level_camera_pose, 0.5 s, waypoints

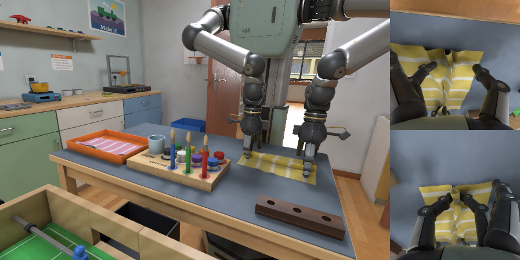R 207 298 708, 2 100 1, 47 -2 88, 1, tips 0 -10 146, 23 77 145, 0 8 148, -23 87 141. L 361 292 593, -2 100 -6, -45 -7 -89, 71, tips 0 45 145, 23 -102 129, 0 -44 147, -23 -102 130. Base. Camera 318, 1 29 96, 100 -2 0
R552574427502600501547498588001t500500500i500500500m500500500r500500500 L590573398498600494455493411071t500500500i500500500m500500500r500500500 B500500500

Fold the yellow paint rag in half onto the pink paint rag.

R552575427502600500547499588000t500518491m500472484 L590575398498600494455494411073i500499500m500499500r500499499
